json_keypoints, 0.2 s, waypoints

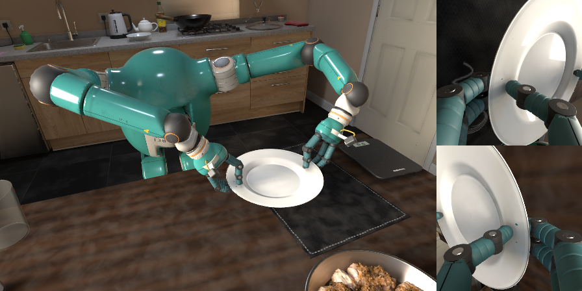R 531 139 88, 4 61 -79, -1 -79 -61, 0, tips 0 -4 144, 12 13 147, -12 13 146. L 520 359 89, 13 -60 -79, 11 -78 62, 1, tips 0 4 143, 12 -14 146, -12 -13 146. Camera 1117 -45 560, -84 20 -50, 26 97 -5
{"right": {"points": [526.4, 65.2, 182.8, 530.9, 146.8, 94.4, 530.6, 130.7, 81.8], "thumb": [0.0, -4.2, 143.9], "index": [11.5, 13.5, 146.5], "middle": [-11.5, 13.1, 146.4]}, "left": {"points": [503.7, 431.6, 183.0, 521.0, 351.2, 94.9, 518.7, 367.4, 82.1], "thumb": [0.0, 4.3, 142.8], "index": [11.5, -13.6, 146.2], "middle": [-11.5, -13.5, 146.0]}}

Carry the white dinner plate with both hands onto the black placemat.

{"right": {"points": [519.1, 120.8, 181.6, 524.2, 202.4, 93.3, 523.9, 186.7, 80.9], "thumb": [0.0, -2.4, 143.4], "index": [11.5, 6.1, 143.6], "middle": [-11.5, 6.0, 143.5]}, "left": {"points": [496.8, 486.9, 182.2, 514.2, 407.3, 93.6, 511.9, 422.9, 81.4], "thumb": [0.0, 1.5, 141.3], "index": [11.5, -6.7, 144.0], "middle": [-11.5, -8.1, 143.7]}}
